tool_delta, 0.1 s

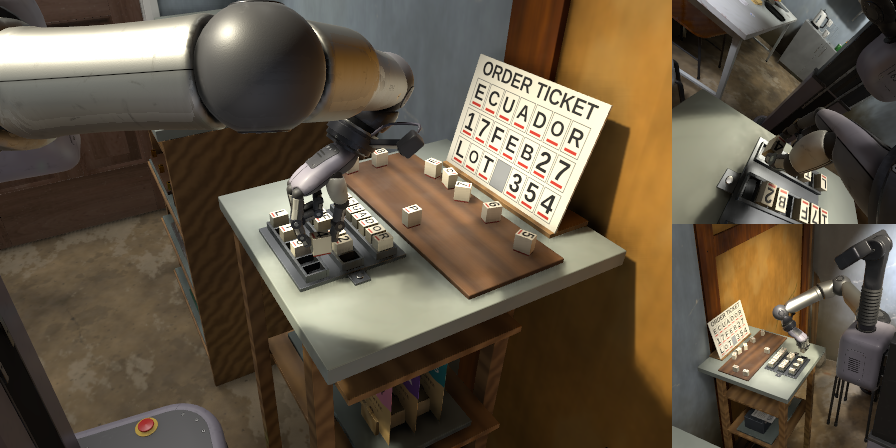R -29 393 562, 5 99 -16, -96 0 -29, 10, tips 12 24 105, 13 57 105, 6 37 56, -8 35 50. Base. Camera 1261, -1 55 83, 100 2 0

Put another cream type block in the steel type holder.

R496511502503500481490t501506499i501494499m500500500r500500500 B500500500
